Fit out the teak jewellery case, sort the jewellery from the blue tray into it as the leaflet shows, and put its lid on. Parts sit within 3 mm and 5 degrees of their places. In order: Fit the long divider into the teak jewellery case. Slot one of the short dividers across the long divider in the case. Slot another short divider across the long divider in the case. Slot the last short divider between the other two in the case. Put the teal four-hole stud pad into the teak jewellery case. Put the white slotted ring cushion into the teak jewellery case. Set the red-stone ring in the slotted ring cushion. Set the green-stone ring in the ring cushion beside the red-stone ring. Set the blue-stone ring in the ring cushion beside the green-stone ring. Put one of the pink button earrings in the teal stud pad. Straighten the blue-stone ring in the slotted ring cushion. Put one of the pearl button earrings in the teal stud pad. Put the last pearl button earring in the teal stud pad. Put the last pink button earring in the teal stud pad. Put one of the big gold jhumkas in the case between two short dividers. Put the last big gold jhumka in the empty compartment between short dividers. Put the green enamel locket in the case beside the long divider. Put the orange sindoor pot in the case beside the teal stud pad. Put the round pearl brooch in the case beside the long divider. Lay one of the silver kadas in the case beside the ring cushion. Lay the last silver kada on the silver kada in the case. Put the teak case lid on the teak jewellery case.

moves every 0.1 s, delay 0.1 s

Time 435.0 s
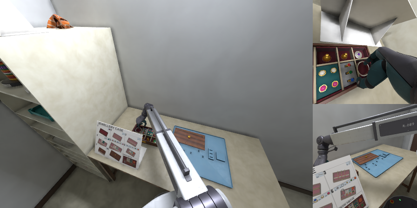C539 R468712419509600504410510457024t515517622i515575623m507536586r491532578l482532571e493653409

R555500493499511501500t500499500i500495500l501501500
R556500494499511501500t500503499i500490499m500499497r500499497l501500497
R555500494500511501500t500498500i500499500m500500501r500499500l500501500
R555500493500511501500t500503500l500500501
R555501493499510500500i500502500m500500502r500500501
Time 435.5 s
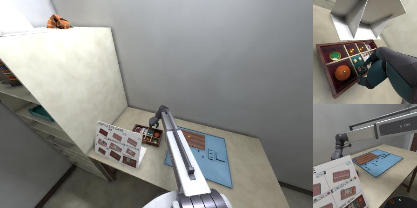C539 R497712415506600502403506477016t515520622i515567623m507536585r492531577l482532569e522654400

R555501493499510500500t500507499i500495499m500499498r500500498l501500499
R555500493500511501500t500502500i500501500m499500500r500501500l501500501
R555500493500511501500
R556500494499511500500m500501501l500500501
R555501494499511500500
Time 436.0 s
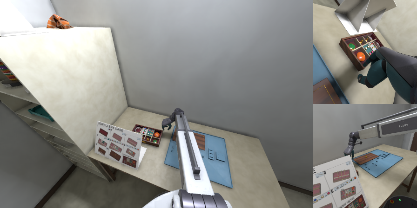C539 R527712410504600501400504497014t515524622i516570623m506536586r492532578l482532570e549654391

R555501494500511501500
R555500493500510501500
R555500493500510500500
R555500494500511500500
R555502494500511501500
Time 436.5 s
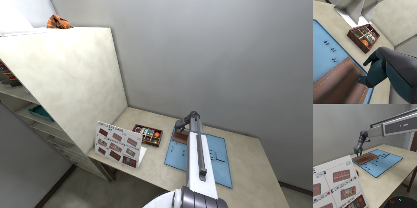C539 R556712406501600500402501517016t515523622i516571623m507537587r492532578l482532570e576655382

R552505494500510501500
R541512495500508500500
R528518496500506499500
R516517498500503499500
R507510500
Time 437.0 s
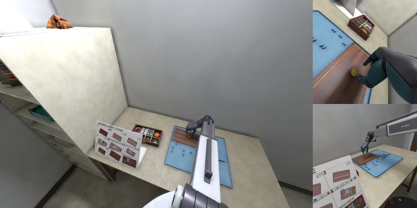C539 R579715403499600500406499533016t515523622i516571623m507537587r492532578l482532570e596659376

R503504501
R501501501500501500500
hold
R499501500
hold
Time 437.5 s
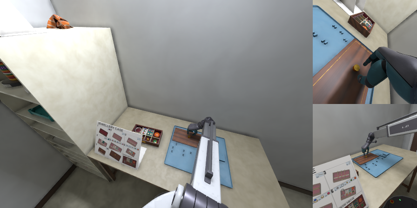C539 R583719402500600500406499535016t515523622i516571623m507537587r492532578l482532570e598661375

hold
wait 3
R499500501
hold
R499500501
hold
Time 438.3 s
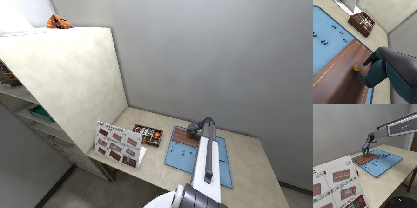C539 R582719402500600500406500535016t515523622i516571623m507537587r492532578l482532570e598662375

hold
R495494501500499500500t500502500
R488487502500498500500t500505500i500497500
R476485504499497500500t500505500
R465487507499496500500t500505500i500496500
R456492508500494500500t500504500i500496500
